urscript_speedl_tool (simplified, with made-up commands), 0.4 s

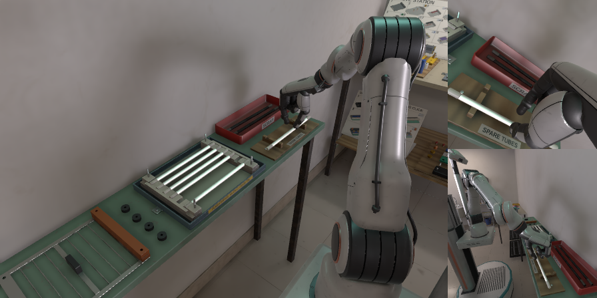R 231 639 1053, -2 100 3, -71 -4 71, 6, tips 21 47 177, 22 86 178, 9 62 105, -14 57 94, -30 55 85. Base. Camera 1570, -1 58 81, 100 2 0

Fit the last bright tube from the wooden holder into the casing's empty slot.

speedl(in_tool([0.006, 0.001, 0.033, 0.00, 0.00, -0.03]), a=5)
rq_move(244)
set_thumb([0.000, 0.000, 0.000])
set_index([0.000, 0.000, 0.000])
set_middle([0.000, 0.000, 0.000])
set_ring([0.000, 0.000, 0.000])
set_little([0.000, 0.000, 0.000])
set_base([0.000, 0.000, 0.000])
